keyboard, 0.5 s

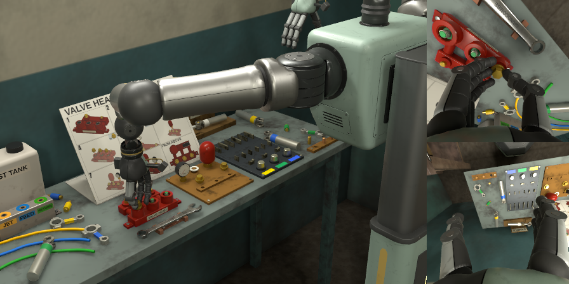R 287 477 1759, 0 100 0, -77 0 -64, 126, tips 0 -75 145, 23 74 147, 0 74 147, -23 74 147. L -238 812 1315, 0 100 0, -24 0 -97, 16, tips 0 17 144, 23 -12 145, 0 -17 147, -23 -12 146. Base. Camera 873, -1 43 90, 100 3 0

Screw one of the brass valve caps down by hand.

L> a1 f1 e57 x15 thumb 0 -3 0 middle 0 1 0 ring 0 2 0
